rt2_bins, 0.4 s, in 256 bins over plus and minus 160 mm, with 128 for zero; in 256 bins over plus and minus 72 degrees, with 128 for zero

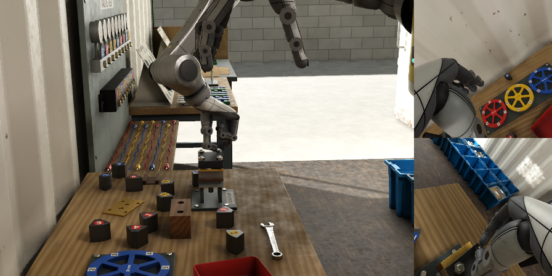R 527 -252 975, 1 0 -100, -90 -44 -1, 0, tips 18 39 123, 19 62 123, 7 48 74, -11 45 65. L 499 343 1265, 0 0 -100, -100 0 0, 104, tips 9 10 133, 25 -112 135, 6 -113 135, -11 -113 131. Base. Camera 570 1071 1349, -1 -97 -25, -100 2 -2

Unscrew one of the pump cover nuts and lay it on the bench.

0 128 128 128 128 129 214 255 128 128 128 128 128 128 128 128 128 128 128 128 128 128 128 128 128 128 0 128 128 128 128 128 128 128 128 128 128 128 128 128 128 128
